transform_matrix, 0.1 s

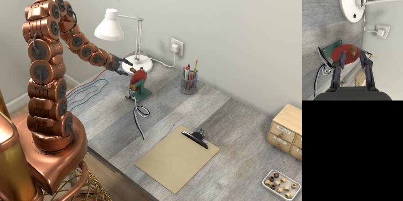R 570 112 153, 73 -20 -65, 66 -1 75, 40. Camera -445 -968 1275, 55 50 -67, 67 -74 0
matrix: 0.160 0.662 0.733 0.570 0.979 -0.010 -0.204 0.112 -0.127 0.750 -0.649 0.153; gripper: 0.040

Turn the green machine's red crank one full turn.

matrix: 0.230 0.600 0.766 0.583 0.959 -0.006 -0.284 0.114 -0.166 0.800 -0.577 0.144
